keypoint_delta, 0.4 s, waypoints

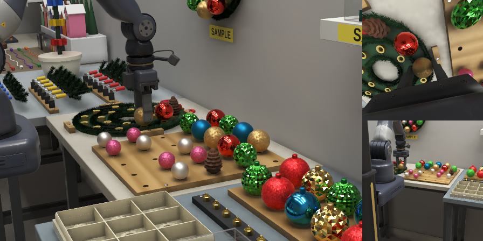R -112 387 1489, 0 100 1, 39 1 -92, 49. Base. Camera 423, -1 26 96, 100 4 0

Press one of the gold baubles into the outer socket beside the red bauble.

R500495501502501495499500504 B500500500
